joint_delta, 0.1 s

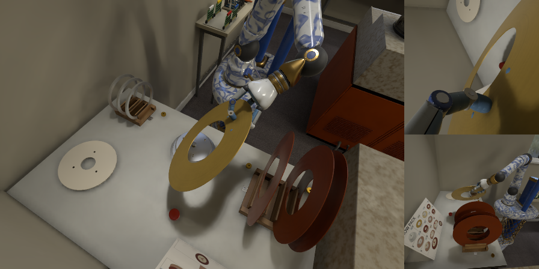R joints -60 10 -27 109 -54 62 -45, 519 90 386, 56 -55 -63, -4 74 -67, 63, tips 0 17 126, 40 32 147, -38 32 147. Torso joints 579. Base. Camera 887 161 810, -53 -20 -82, -46 88 8

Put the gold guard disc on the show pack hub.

R444557478580427500594498t500510486i499489500m500490500 B500500500
